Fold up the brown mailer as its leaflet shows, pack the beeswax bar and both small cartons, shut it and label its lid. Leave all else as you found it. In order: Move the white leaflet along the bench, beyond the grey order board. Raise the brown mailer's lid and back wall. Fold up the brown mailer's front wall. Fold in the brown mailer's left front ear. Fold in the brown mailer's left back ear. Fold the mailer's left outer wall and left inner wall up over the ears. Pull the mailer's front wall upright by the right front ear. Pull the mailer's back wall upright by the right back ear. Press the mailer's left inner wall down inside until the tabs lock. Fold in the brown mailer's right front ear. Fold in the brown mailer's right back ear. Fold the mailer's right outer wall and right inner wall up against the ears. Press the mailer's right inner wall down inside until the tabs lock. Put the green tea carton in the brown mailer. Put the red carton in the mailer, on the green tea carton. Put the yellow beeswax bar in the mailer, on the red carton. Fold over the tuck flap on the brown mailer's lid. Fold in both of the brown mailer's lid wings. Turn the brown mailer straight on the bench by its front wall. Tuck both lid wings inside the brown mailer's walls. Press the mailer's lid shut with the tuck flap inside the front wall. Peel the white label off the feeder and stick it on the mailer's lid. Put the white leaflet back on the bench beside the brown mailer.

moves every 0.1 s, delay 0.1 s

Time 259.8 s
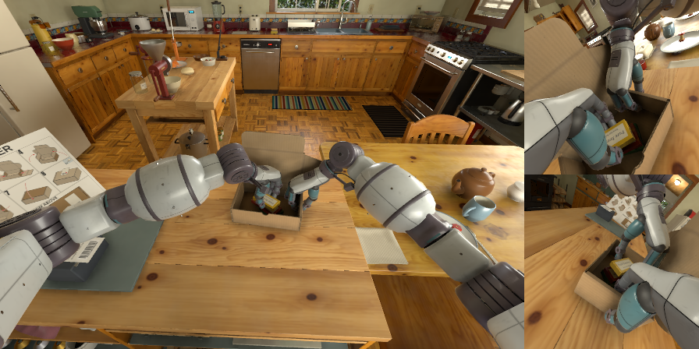C541 R530656386500600500400500510003t521547652i529571654m505570651e609613290 L500650386501600501438502421040t521476653i530416654m506416654e380602314 E509541

L500510500
hold
L499505500
hold
L500500501
hold
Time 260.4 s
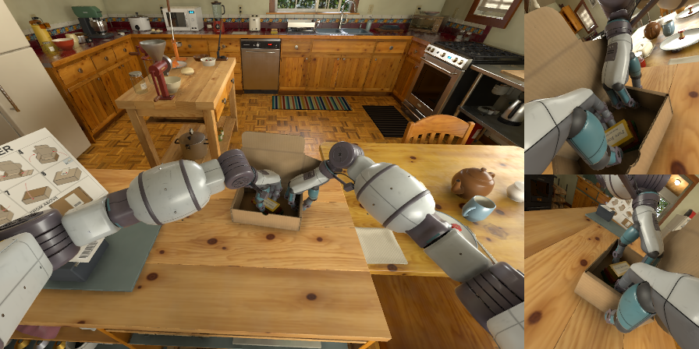C541 R530656386500600500400500510003t521547652i529571654m505570651e609614290 L500652386501600502438502421040t521476653i530416654m506416654e380603313 E509541

hold
hold
L500500500
hold
Rt499521492
hold
L500500500
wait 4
L500501500t502490499i500506499m500503499
L499504500t500499500i500501500m500501500
L499506499t500501500i500499500m500499500
hold
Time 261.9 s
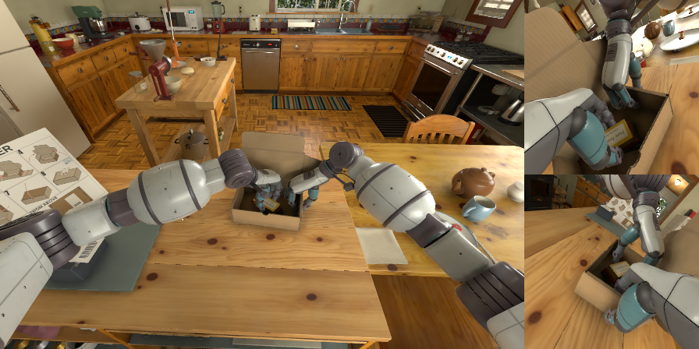C541 R530656386500600500400500510003t521547652i529571654m505570651e609613290 L500652386501600502438502421041t522477653i530416654m506416654e380603313 E509541

Lt500501500i500499500m500498500
Li500499500
Lt500504500i500495500m500494501
Lt500507500i500489500m500486501
Lt500509500i500487500m500482501
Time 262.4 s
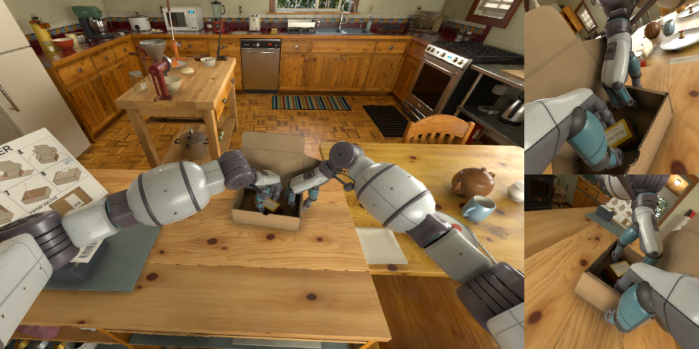C541 R530656386500600500400500510003t521547652i529571654m505570651e609613290 L500653385501600502438503421047t521480653i530411654m506414653e380603313 E509541

Lt500505500m500480501
Lt500501500m500494500
Lt500498500i500498500m500501500
Lm500504500
hold
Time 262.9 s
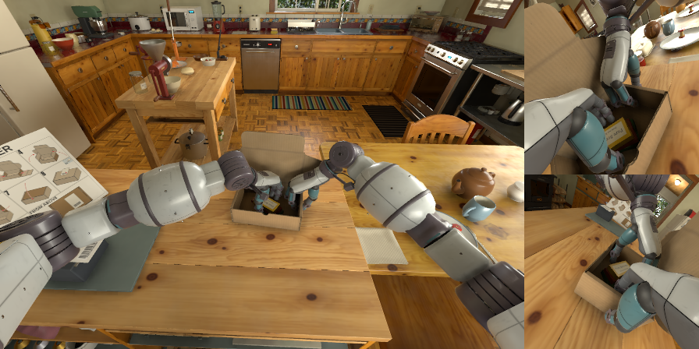C541 R530655386500600500400500510003t521547652i529571654m505570651e609613290 L500653385501600502438502421067t521486653i530400654m506396654e380604313 E509541

L500491500
L500472500
L500455500
L500450499
L499451499500499500500e498479512
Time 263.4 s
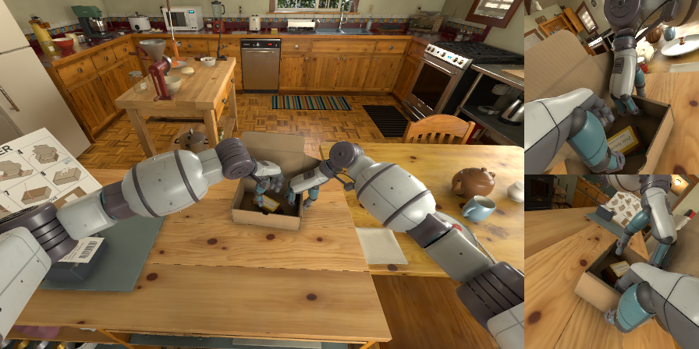C541 R530655386500600500400500510003t521547652i529571654m505570651e609613290 L500640385501600502438503421065t521485653i530399654m506399654e379600315 E509541

L497450498500497499500e497478510
L494449496500494498500e494481506
L491447493501491496500e492484502
L489449490502488494500e490486500
L488447491502487493500e490486500
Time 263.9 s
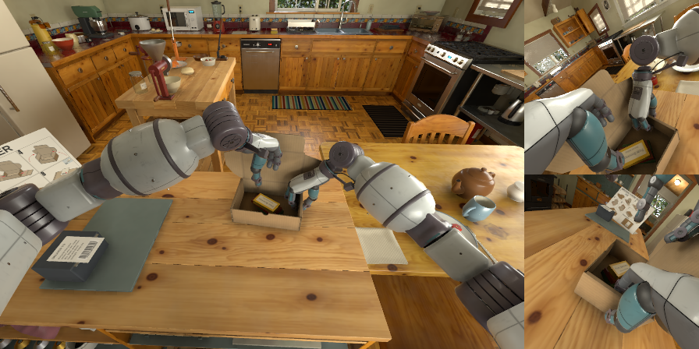C541 R530656386500600500400500510003t521547652i529571654m505570651e609613290 L498617384505600504445506416065t521485653i530399654m506399654e376590318 E509541

L489449493502487493500e493486501
L492453499502486494500e498487504
L497461511502486494500e506490509
L504472528502486493500e516496514
L510481541502487493500e524500517
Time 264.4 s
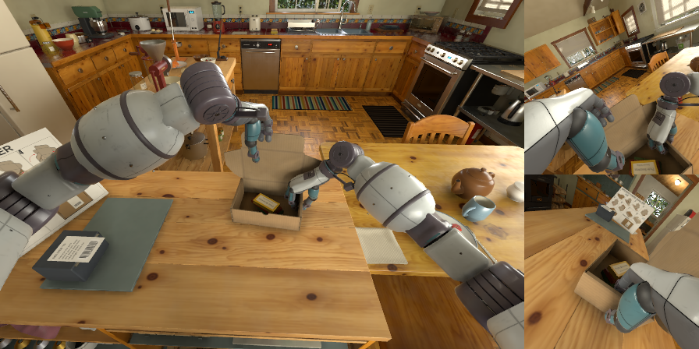C541 R530655386500600500400500510003t521547652i529571654m505570651e609613291 L494589385517598512472516406065t521485653i530399654m506399654e374584320 E509541

L513485548502487493500e529500518
L512488541502489495500
L507494522502493497500
hold
L499500499501500500500
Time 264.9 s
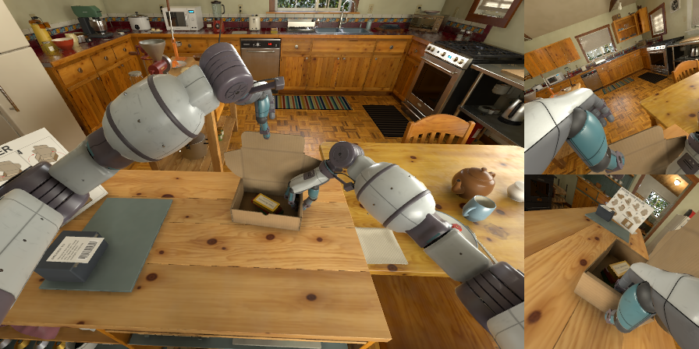C541 R530656386500600500400500510003t521547652i529571653m505570651e608613290 L499584402523596517491520402065t521485653i530399654m506399654e385584327 E509541

hold
hold
Le503506500
Le510517499
Le516526497
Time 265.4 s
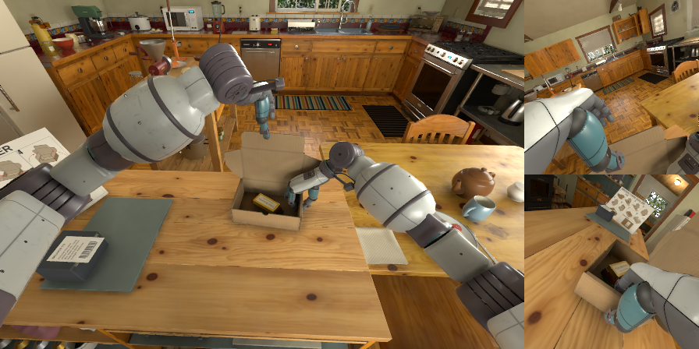C541 R530656386500600500400500510003t521547652i529571654m505570651e609613290 L499583402523596518490520403065t521485653i530399654m506399654e386584327 E509541

Le519528497
Le521528496
Le520526496
hold
L500501500
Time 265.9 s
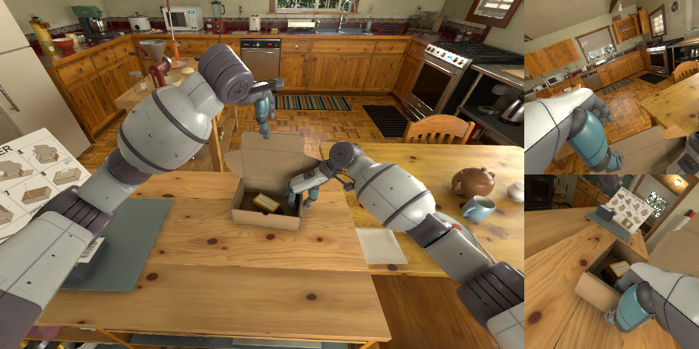C541 R530656386500600500400500510003t521547652i529571653m505570651e609613290 L499583402523596518490520403065t521485653i530399654m506399654e395599325 E509541

hold
hold
hold
L499507504503500500500t500498500i500503500m500502500
L498515507505500499500t500495500i500505500m500505500
L498520504506499499500
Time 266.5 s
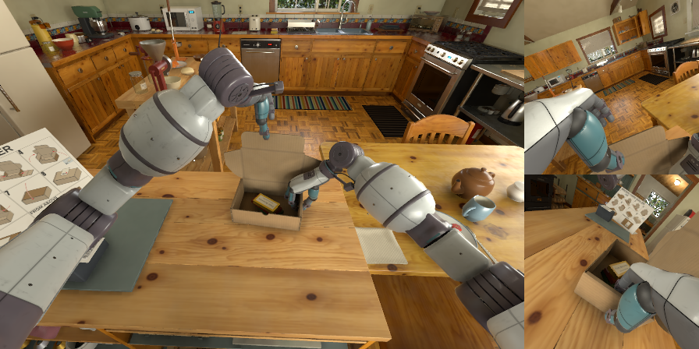C541 R530656386500600500400500510003t521547652i529571654m505570651e609613290 L498586404523595520490523403063t521484653i530401654m506400654e395600324 E509541

L498519499507499499500t500496500i500505500m500505500
L499519495507499499500t500496500i500505500m500505500
L499518495506498498500t500496500i500505500
L500511497t500496500i500505500m500504500
L500505499501500500500t500496500i500505500m500504500
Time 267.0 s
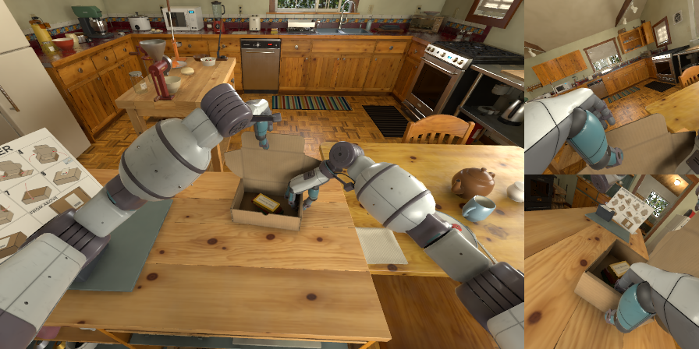C541 R530656386500600500400500510003t521547652i529571653m505570651e609613290 L498594403524592530493533406050t521478653i530408654m506407654e391608317 E509541

Lt500496500i500504500m500504500
Lt500496500i500504500m500504500
L500500500t500496500i500504500m500504500
Lt500495500i500504500m500504500
Lt500495500i500504500m500504500
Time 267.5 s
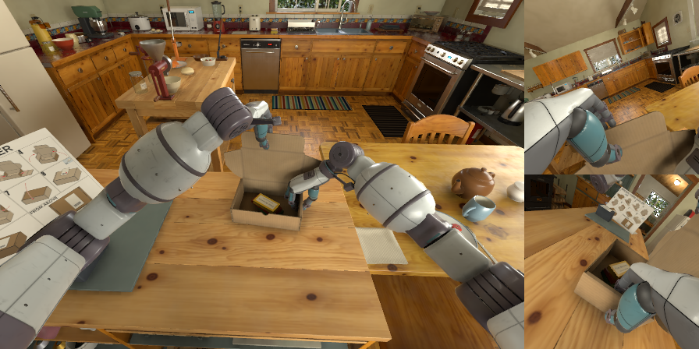C541 R530656386500600500400500510003t521547652i529571653m505570651e609613290 L498596403524592531492534406036t522472653i530416654m506414654e391609316 E509541

Lt500495500i500504500m500504500
Lt500495500i500504500m500504500
Lt500495500i500504500m500504500
Lt500495500i500505500m500504500
Lt499495500i500505500m500504500
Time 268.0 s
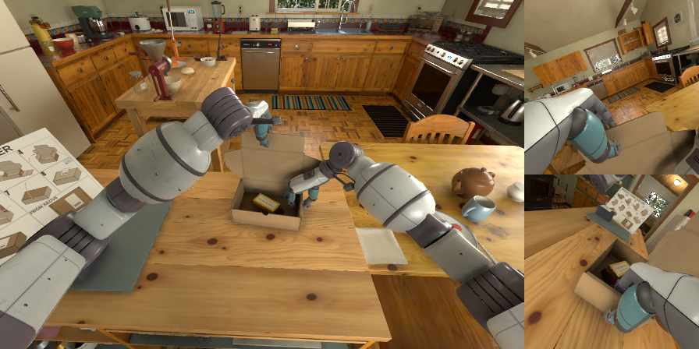C541 R530656386500600500400500510003t521547652i529571653m505570651e609613290 L498595403524592531492534406023t522464653i530422655m506420654e391609316 E509541

Lt499495500i500505500m500504500
Lt500495500i500505500m500504500
Lt500495500i500505500m500504500
Lt500495500i500505500m500504500
Lt500495500i500505500m500504500
